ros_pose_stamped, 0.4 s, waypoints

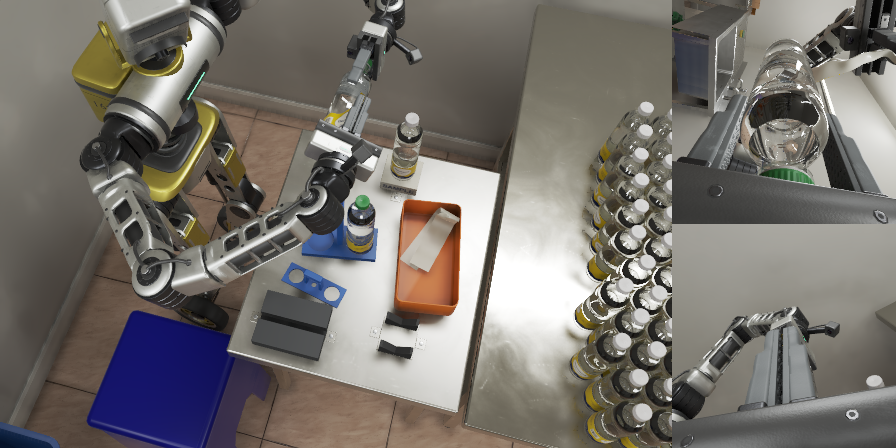R 479 -36 506, -5 100 -1, 96 5 -27, 2. L 422 81 379, 0 -100 0, 0 0 100, 57. Base. Camera 678 -643 1393, -16 40 -90, 93 37 0
right_pose: {position: {x: 0.4788, y: -0.0360, z: 0.5063}, orientation: {x: -0.556, y: -0.444, z: -0.410, w: 0.570}}
right_gripper: {position: 0.0016}
left_pose: {position: {x: 0.4221, y: 0.0808, z: 0.3794}, orientation: {x: 0.706, y: 0.001, z: 0.002, w: 0.708}}
left_gripper: {position: 0.0575}
base: {forward: 0.0000, left: 0.0000, turn_left: 0.000}

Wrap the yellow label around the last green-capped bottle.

right_pose: {position: {x: 0.4765, y: -0.0361, z: 0.5163}, orientation: {x: -0.563, y: -0.435, z: -0.400, w: 0.578}}
right_gripper: {position: 0.0000}
left_pose: {position: {x: 0.4216, y: 0.0808, z: 0.3805}, orientation: {x: 0.703, y: 0.000, z: 0.002, w: 0.712}}
left_gripper: {position: 0.0475}
